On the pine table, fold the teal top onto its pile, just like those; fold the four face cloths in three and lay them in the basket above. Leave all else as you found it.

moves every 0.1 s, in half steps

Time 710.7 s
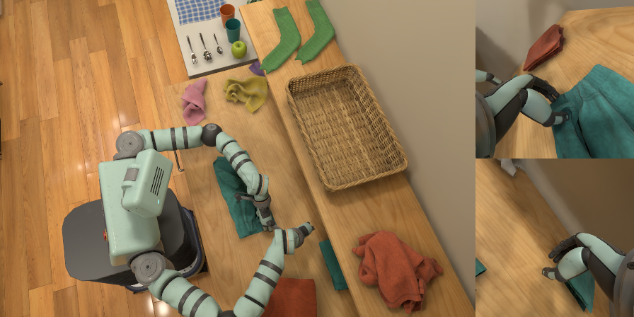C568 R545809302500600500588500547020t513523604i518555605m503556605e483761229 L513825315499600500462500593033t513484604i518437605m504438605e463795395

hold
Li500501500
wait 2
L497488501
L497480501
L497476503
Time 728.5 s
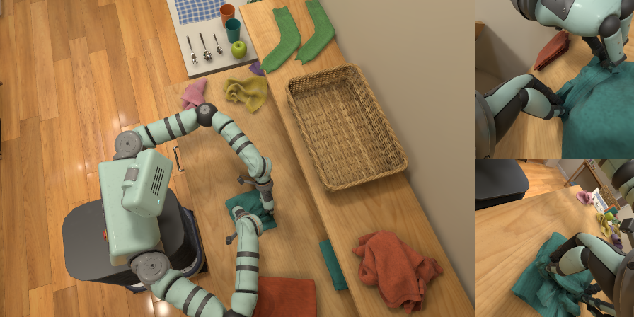C568 R490821317504599489466512593000t512532605i517544606m503541605e486770230 L516822327503599488466512593000t512471605i517459605m504459605e460779408

hold
L497496501
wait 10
R497498501 L497498501
R497502501 L497502501
R496504498 L498506499
R499506497 L498506499
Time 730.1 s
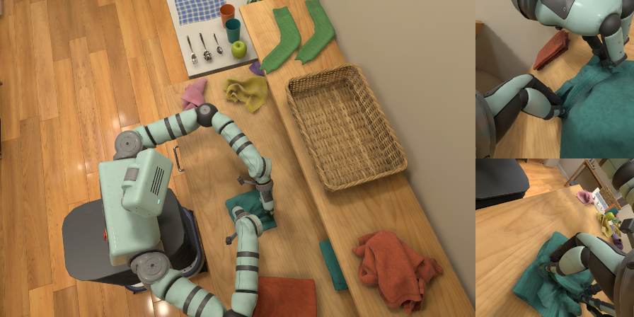C568 R490822317504599489466512593000t512532605i517544606m503541605e486771230 L516823326503599488466512593000t512471605i517459605m504459605e460780408

R499506497 L498506499
hold
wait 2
R497498501
R498498499t503522491i499487494m500495497 L498498499t503478491i499513494m500505497
R499498497t502507496i500499498m500506499 L500498496t501491496i500500499m500494499
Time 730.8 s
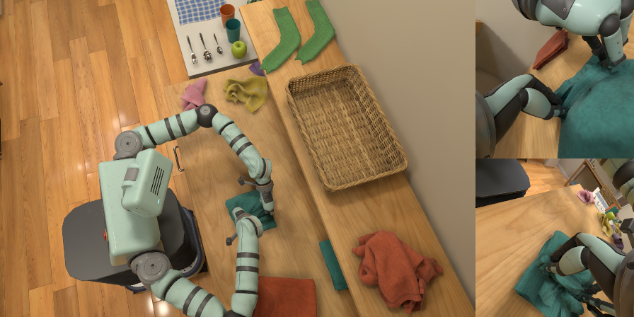C568 R490823316504599489466512593000t511532605i515545606m503541605e486771229 L516824326503599488466512593000t512471605i517458605m503459605e460780408

R501498494t502491499i502515500m500514500 L499498493t501506499i501485501m500486500
R501498494t502484500i503518500m501517500 L499498493t501513500i501481501m500484500
R499496493t501482500i502516499m501519500 L499496493t500515500i500480499m500484500
R499496493t500490500i500507499m501515500 L499496493t500513500i500490499m500491500
R501498494m500511500 L500496496t500509499i500497499
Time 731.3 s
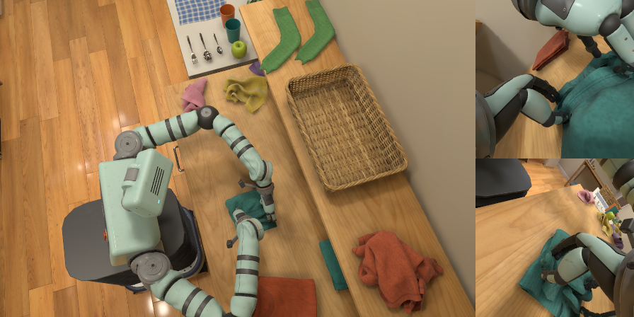C568 R490823314504599489466512593035t513516604i518563605m504565604e485771227 L517824324503599488466512593034t513485604i518437605m503438605e461780406

R501498494m500503500 L500498496t500506500
R501496494m499497501 L499498493
R498496495m500495501 L499496493t500499500
R497498497t500501500 L500496496t501489499i500505499m500502499
R498498499m500498500 Lt501480497i500510498m500505499
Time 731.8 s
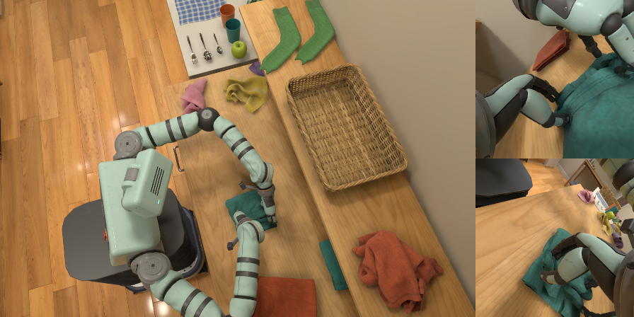C568 R491824313504599489466512593034t513516604i518563605m504563605e484771226 L518824322503599488466512593030t513483604i518440604m503439604e461780404

Lt502477495i499512497m500507498
Rm500499500 Lt501485497i499508499
Lt500496500i500502500m500503500
Rm500499500 Lt499503502i500499501
Lt499505502m500501501
Lt499505502i500499501m500501501
Li500499501
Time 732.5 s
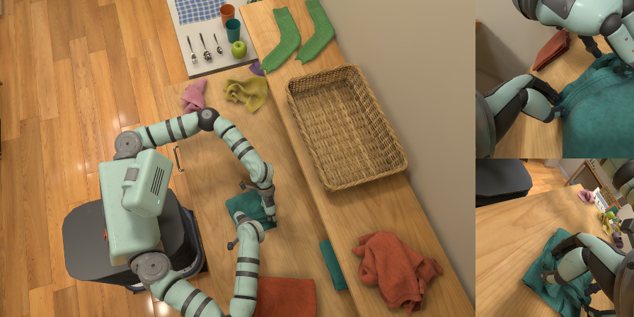C568 R491824313504599489466512593033t513516604i518563605m504562605e484771226 L518824322503599488466512593011t513471603i517447604m503446604e461781404

R500496496 L497496497t500503501
R501496489 L501496489
R503496484m499499499 L503496484m500501500
R504494482 L504494482t500502500
R506490483 L503490484t500506501i501495501m500496501
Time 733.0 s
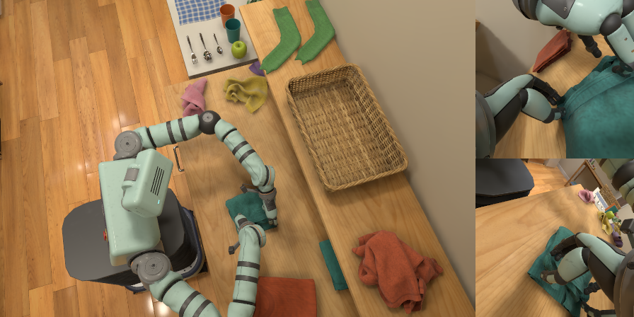C568 R492823309504599489466512593033t513516604i518563605m503561605e482771223 L519823318503599488466512593015t513474604i517447605m503447605e462781401

R503488484 L502488486t500510501i501491501m500491501
R501484487m501501501 L500484485
R501478489 L501478487m500495500
R502472492 L500472491
R501466494 L499466493
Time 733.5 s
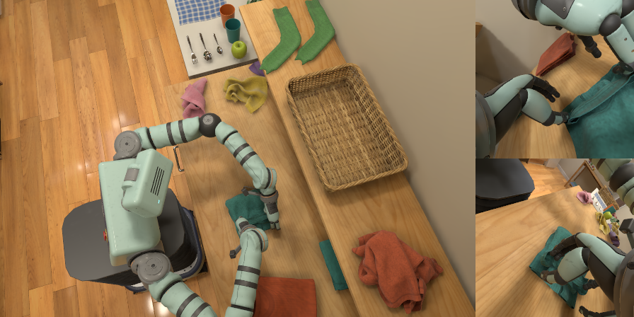C568 R493818306504599489466512593033t513516604i518563605m504562605e479769221 L520818315503599488466512593033t513483605i518438606m503438605e463778397

R500464496 L499464493
R497466497 L500464496
R498474499 L498472499
hold
hold
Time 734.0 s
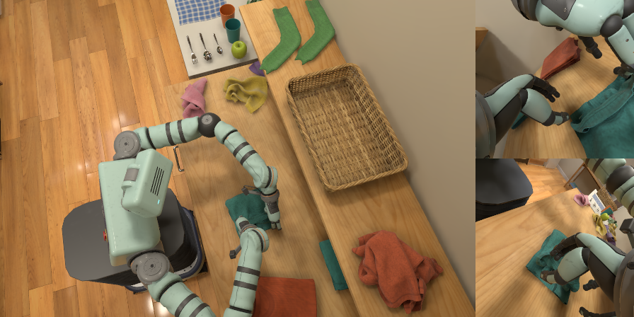C568 R494812305504599489466512593033t513516604i518563605m504562605e478767220 L520812314503599488466512593033t513484605i518438606m503438605e463775395

hold
hold
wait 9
R493496515t500502501i500498501m500496500 L490494513502500501500t500496500i500505500m500504500e498492508
R489494528502500501500t500504501i500496501m500495500e519500522 L482494525505500503500t500494500i500506500m500505500
R490494537504500502500t500505500i500496500m500495500e520498524 L480494530507500503500i500507500m500505500
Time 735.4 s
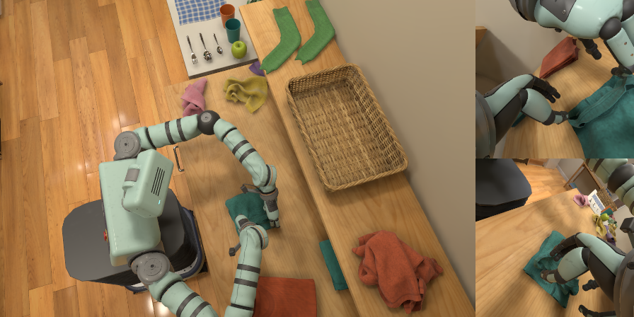C568 R493812308504599489466511593029t513518605i518561606m504559606e480767222 L519812316502600490465510593027t513481605i518442606m503441605e463773398

R489494539504500502500t500506500i500494500m500494500 L478494534508500502500t500495500i500507500m500506500
R489498539504500502500t500506500i500494500m500494500 L479496536508500502500t500495500i500507500m500506500
R488498541505500503500t500505500i500495500m500494500 L482498538507500503500i500507500m500506500
R487502542506500501500t500505500i500494500m500494500 L483504541507500503500t500495500m500506500
R488506541504500500500t500506500i500494500 L485506542505500503500t500495500
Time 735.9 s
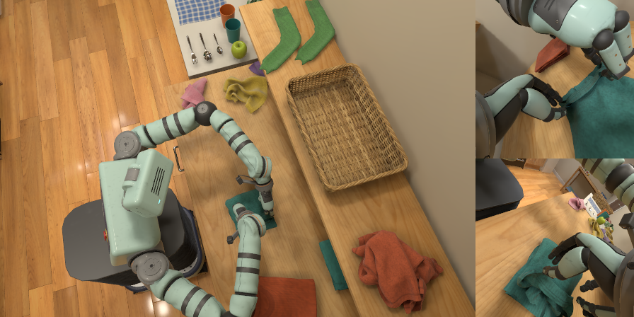C568 R490812319502600494466507594013t513526605i517553606m504550606e485768229 L514812327500600498465502594011t513474605i518451606m503449606e460770405

R490510531t500502500i500498500m500499500 L488508532504500502500t500495500
R493512519502500501500t500507498i500495499m500497499 L492510518t500495498i499504498m500503499
R495514506t500502500i500498500m500499500 L497512507502500501500t499498500i500500499m500501500
R498516499t500506498i500495499m500497499 L497514501i500499500
R499518497t500499500i500499500m499500500 L497514497
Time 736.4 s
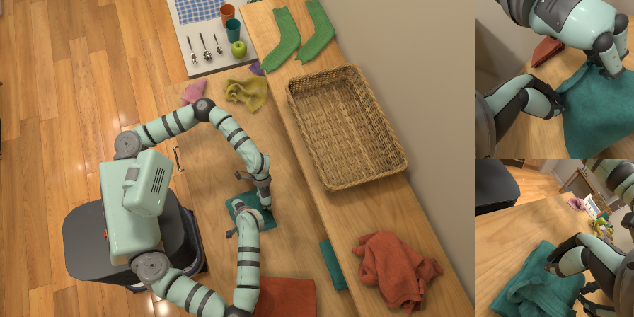C568 R489816323501600495466505594002t513532604i517547605m504547605e488770233 L513816331499600500465500594003t513469604i518453605m503453605e459772409

R499520497i500501500m500501500 L497514497
R497520497 L500514496
R498516495i500501500 L500512496
R499508497 L497504497
L496498498
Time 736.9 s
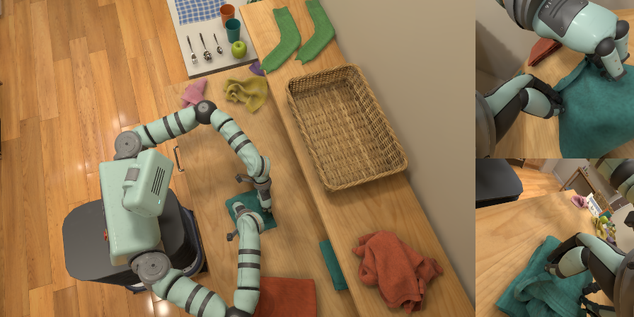C568 R489822322501600495465505594004t513531604i518548605m504548605e488773232 L513820330499600500465500594004t512469605i518452605m503453606e459774408

hold
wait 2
R498498499 L498498499
R499498493 L500498496
R501500487 L501498489
R503500484 L500500485
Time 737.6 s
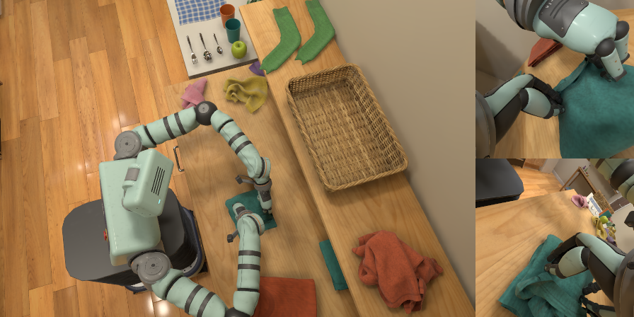C568 R490822321502600495465505594004t513531604i518548605m504548605e487773230 L514820329499600500465500594004t512469605i518452605m503453606e460774407

R503500484 L503500484
R504502482 L504500482
R503502479 L503502479
R503502479t500502499i500498499m500499499 L503502479
R503502479t500507498i500495498m500497499 L503502479
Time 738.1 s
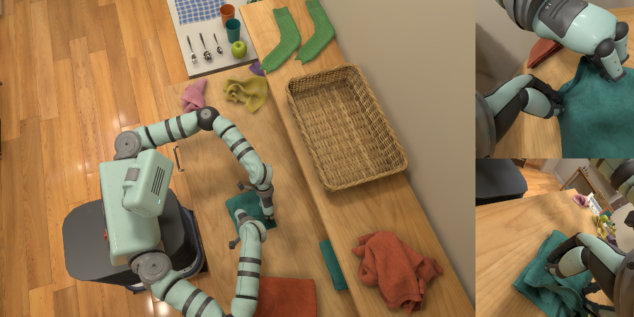C568 R492823315502600495466505594003t513531604i517547605m504548605e484773226 L515822323499600500465500594004t512469605i518452605m503453606e462775401

R503502479t501511496i500492497m500496498 L503502479e507502475
R506502478t501514495i499492497m500495498 L505502480
R506502478t501510496m500497499 L504502478
R503502479t501508497i499494498 L503504479
R505502480t502505498i500495498m500499500 L505504480
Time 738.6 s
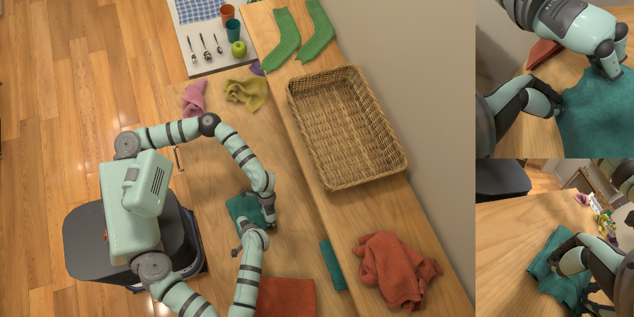C568 R493825309502600495465505594000t512538602i517544604m504544604e481773221 L517823317499600500465500594004t512469605i518452605m503453606e463776395

R504502482t501502499i500496499m500500501 L504502482
R504502482t501500500i500498499 L502502481
R501500483t500494502i501503501m500504501 L501502483
R502500486 L502502486
R501502487 L501502487
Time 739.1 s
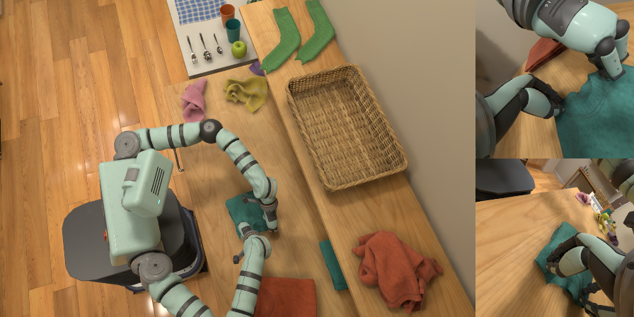C568 R495826304502600495466505594000t512534603i518546605m504546605e478773218 L518825312499600500465500594004t512469605i518452605m503453606e465777390

hold
L498498499
R497496501
hold
hold
R497490501i499501500 L497488501
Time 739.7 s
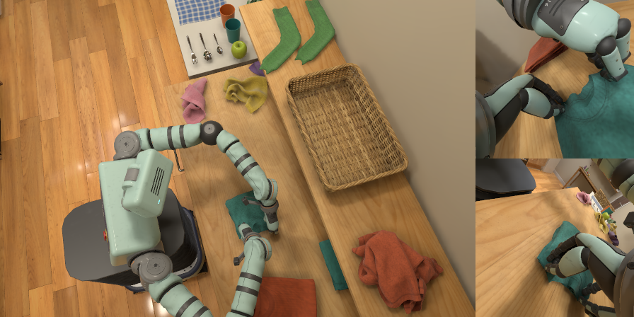C568 R495826303502600495465505594003t512531604i518547605m504548605e477773217 L519825311499600500465500594004t512469605i518452605m503453606e465778388

R497482503 L497480501
R496476505 L497474503
R495476506 L497472503
R496476505i501499500 L496474500
R497480505 L496478500
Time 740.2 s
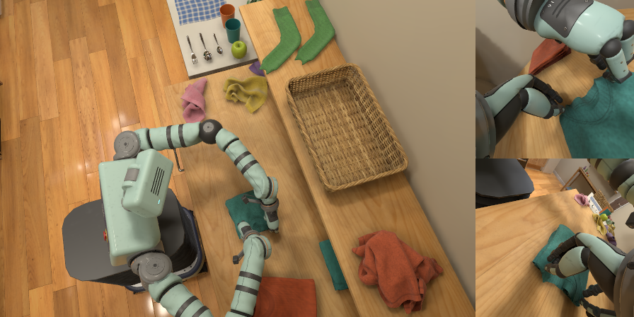C568 R494821304502600495465505594004t512531604i517548605m504548605e477772218 L519820311499600500465500594004t512469605i518452605m503453606e465775388

R498488504 L497484501
R497494501
hold
hold
R491492509t500497500i500504500m500503500 L492486516t500502500i500498500m500498500
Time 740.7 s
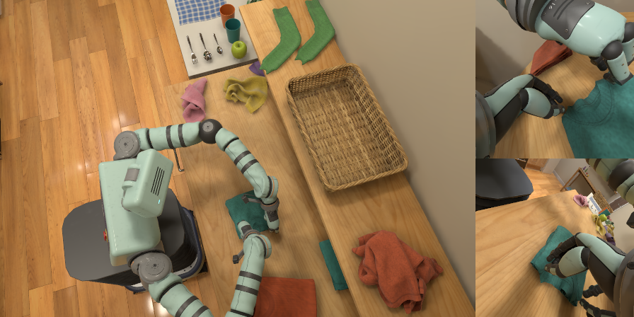C568 R495820304502600495465505594004t512531604i518547605m504548605e477771218 L519818311499600500465500594004t512469605i518452605m503453606e464774388

R484486515500498500500t500491500i500509500m500509500 L490474531500498500500t500508500i500492500m500492500
R481482518t500486500i500514500m500514500e508492512 L489468539500496500500t500513500i500487500m500487500e492482532
R480482519502498501500t500483500i500517500m500517500e508492512 L487468542500496500500t500514500i500487500m500486500e488476536
R479484521502496501500t500482500i500518500m500517500 L488468545500496500500i500491500e488482536
R478486519502496501500t500481500i500518500m500517500 L487468547500496500500
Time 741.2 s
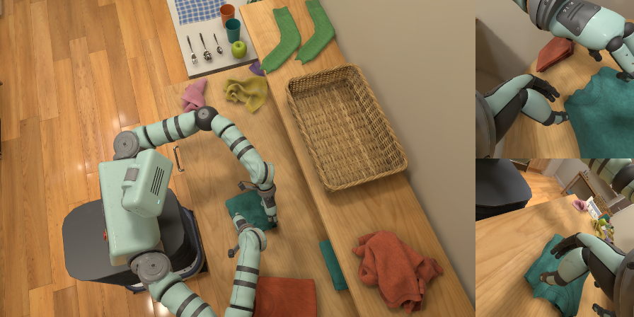C568 R490816309501600496463504593047t512510605i518570605m504570605e479769220 L516810322500600500462500592034t512484605i518437605m503437606e462768398

R478488519502496501500t500481500i499518500m500518500 L488472550500494500500
R476490518502496501500t501482499i499514500m500518500 L487474551
R476494518502496501500i500510499m500512500 L486476555500496500500
R475496517502496501500 L485478557499494502500
R472498518502496501500 L486480560
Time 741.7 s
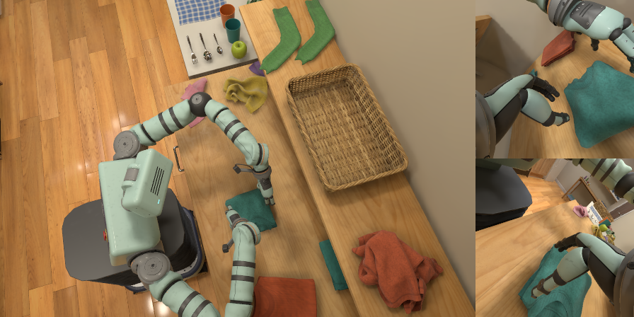C568 R484815314500600497460503591080t513490603i518588605m503590605e481769223 L513804337499600499457501590036t512485605i518436605m503436606e456765411

R470498517502494501500 L485482561502496501500
R472500513502494501500i500501500 L485484561502494501500
R473502512504496502500 L486486560e474494538
R478502510504496502500 L488490554500496500500
R481502507502496501500 L489492548500496500500
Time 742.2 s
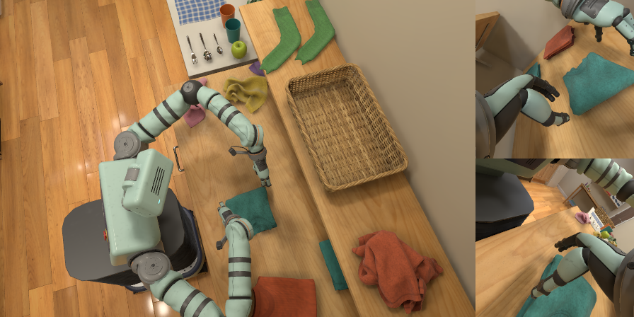C568 R477816317500600500455500589080t513489603i518589604m503590605e483770225 L510801353500600499453500588036t512485605i518436605m503436606e449764423

R487502505500496500500 L490494542500496500500
R489506504 L492496536
R492508503 L492496532500498500500
R493510501500498500500 L494496528500496500500
R494512499 L493498525
